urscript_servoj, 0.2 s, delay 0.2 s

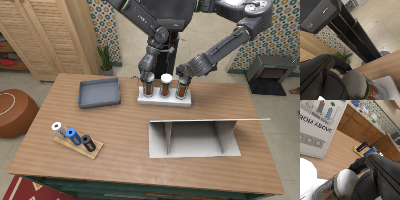R joints 125 13 -130 127 74 -74 141, 429 -73 169, 0 0 -100, 87 -49 0, 54, tips 13 5 105, 20 71 106, 5 72 105, -8 34 55, -18 33 50. L joints 107 29 -121 92 142 -80 -113, 427 103 169, 0 0 -100, 93 36 0, 54, tips 13 -3 105, 20 -71 106, 5 -70 106, -8 -33 55, -18 -33 50. Torso joints 740. Base. Camera 1016 -37 775, -59 -3 -80, -7 100 2
servoj([2.1776, 0.2283, -2.2660, 2.2204, 1.2843, -1.2873, 2.4676]) # right
rq_move(84) # right
set_thumb([0.013, 0.005, 0.105]) # right
set_index([0.020, 0.071, 0.106]) # right
set_middle([0.005, 0.072, 0.105]) # right
set_ring([-0.008, 0.034, 0.055]) # right
set_little([-0.018, 0.033, 0.050]) # right
servoj([1.8706, 0.5000, -2.1051, 1.6019, 2.4731, -1.3995, -1.9771]) # left
rq_move(83) # left
set_thumb([0.013, -0.003, 0.105]) # left
set_index([0.020, -0.071, 0.106]) # left
set_middle([0.005, -0.070, 0.106]) # left
set_ring([-0.008, -0.033, 0.055]) # left
set_little([-0.018, -0.033, 0.050]) # left
set_torso([0.740])
set_base([0.000, 0.000, 0.0000])

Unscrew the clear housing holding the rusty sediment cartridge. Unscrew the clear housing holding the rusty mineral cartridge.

servoj([2.1937, 0.4436, -2.3332, 2.3366, 0.9389, -1.0029, 1.9893]) # right
rq_move(144) # right
set_thumb([0.015, 0.039, 0.098]) # right
set_index([0.019, 0.055, 0.104]) # right
set_middle([0.005, 0.055, 0.101]) # right
set_ring([-0.008, 0.034, 0.052]) # right
set_little([-0.017, 0.033, 0.048]) # right
servoj([1.9075, 0.6909, -2.1252, 1.7804, 2.4640, -1.0455, -1.4909]) # left
rq_move(144) # left
set_thumb([0.015, -0.037, 0.099]) # left
set_index([0.018, -0.055, 0.104]) # left
set_middle([0.005, -0.054, 0.102]) # left
set_ring([-0.008, -0.033, 0.052]) # left
set_little([-0.017, -0.033, 0.048]) # left
set_base([0.000, 0.000, -0.0001])
